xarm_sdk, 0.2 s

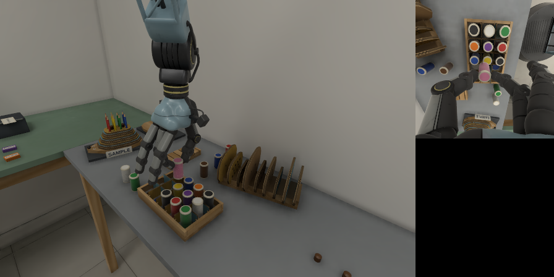R 653 9 153, -3 0 -100, -99 14 3, 24, tips 0 -25 176, 30 97 175, 0 22 178, -30 98 175. Base. Camera 291 -358 477, 72 53 -45, 60 -80 2
arm.set_servo_cartesian([653.1, 8.7, 152.7, 178.0, -0.3, -98.2])
arm.set_gripper_position(136)
arm.move_thumb(0.0, -25.3, 175.7)
arm.move_index(30.3, 97.4, 175.2)
arm.move_middle(0.0, 22.3, 177.9)
arm.move_ring(-30.3, 97.9, 175.0)
base.move(0.0, 0.0, 0.0)

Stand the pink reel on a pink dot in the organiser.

arm.set_servo_cartesian([648.3, 34.8, 145.6, 177.9, -0.1, -98.2])
arm.set_gripper_position(54)
arm.move_thumb(0.0, -17.9, 173.6)
arm.move_index(30.3, 94.9, 176.1)
arm.move_middle(0.0, 11.0, 174.5)
arm.move_ring(-30.3, 95.6, 175.8)
base.move(0.1, 0.0, 0.0)
